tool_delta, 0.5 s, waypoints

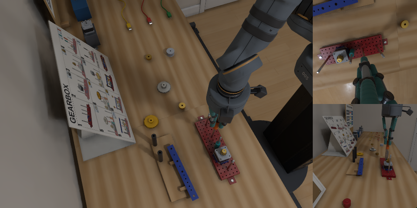R 154 728 340, 1 100 0, -76 0 65, 14. Base. Camera 868, -4 87 49, 100 5 0

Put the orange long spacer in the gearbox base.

R500500560500500500486 B500500500
